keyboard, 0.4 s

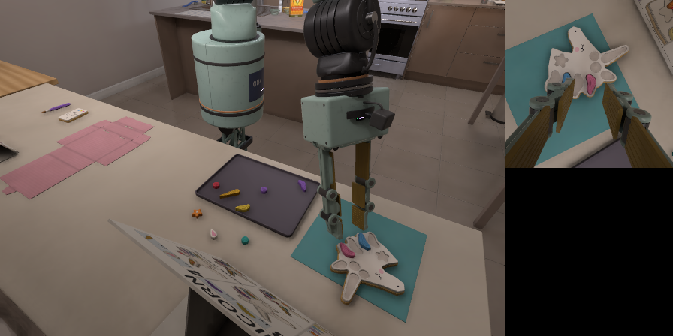R 182 403 345, 14 93 -33, -93 1 -37, 45. Camera 486, 0 62 78, 100 0 0

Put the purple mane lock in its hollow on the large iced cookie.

> a8 r2 w29 k2 e15 j2
